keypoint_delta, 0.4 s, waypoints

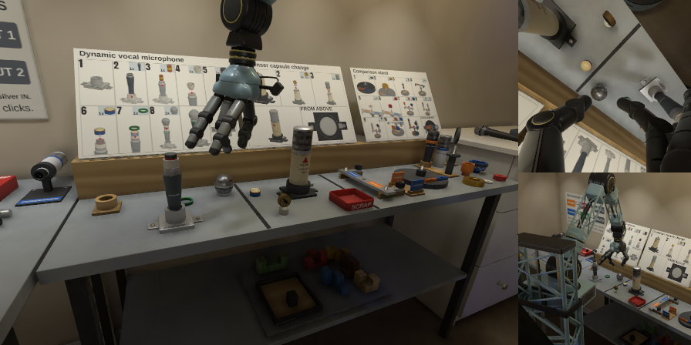R -54 137 624, -8 100 3, -46 -1 -89, 42, tips 0 -34 176, 30 124 157, 0 31 178, -30 125 156. Camera 293, 1 33 95, 100 -3 0

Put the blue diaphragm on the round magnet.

R523607544520499499523501487t500501500i500499501m500500500r500499500
